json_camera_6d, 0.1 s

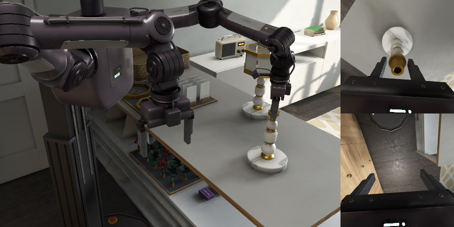R -10 77 847, 0 88 48, 88 -23 41, 110. L 392 -9 1293, 0 88 48, 26 -47 85, 51. Base. Camera 1594, -1 -88 -48
{"right": {"position": [-0.010, 0.077, 0.847], "rotation": [-0.471, -0.423, 0.774, 0.882, -0.230, 0.410], "gripper": 0.110}, "left": {"position": [0.392, -0.009, 1.293], "rotation": [-0.966, -0.120, 0.228, 0.258, -0.467, 0.846], "gripper": 0.051}, "base": [0.000, 0.000, 0.000]}

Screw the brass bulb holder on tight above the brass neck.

{"right": {"position": [-0.010, 0.077, 0.847], "rotation": [-0.470, -0.423, 0.774, 0.882, -0.229, 0.411], "gripper": 0.110}, "left": {"position": [0.392, -0.009, 1.293], "rotation": [-0.966, -0.121, 0.230, 0.260, -0.467, 0.845], "gripper": 0.011}, "base": [0.000, 0.000, 0.000]}
